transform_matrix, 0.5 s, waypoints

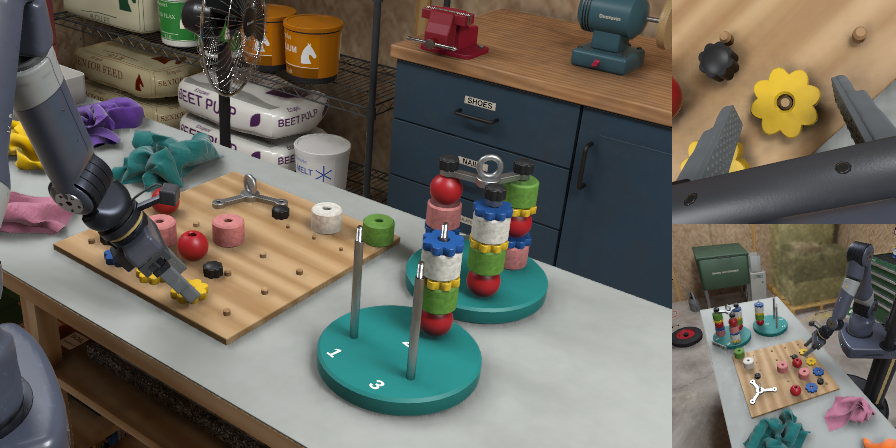R 398 182 40, 60 -7 -80, -10 -99 1, 74. Base. Camera 49 -909 719, 43 78 -45, 88 -47 4
matrix: 0.797 -0.105 0.595 0.398 -0.081 -0.995 -0.067 0.182 0.599 0.005 -0.801 0.040; gripper: 0.074
base: 0.000 0.000 0.000

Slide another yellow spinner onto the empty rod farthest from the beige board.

matrix: 0.794 -0.091 0.601 0.407 -0.067 -0.996 -0.062 0.181 0.604 0.009 -0.797 0.030
base: 0.000 0.001 0.000
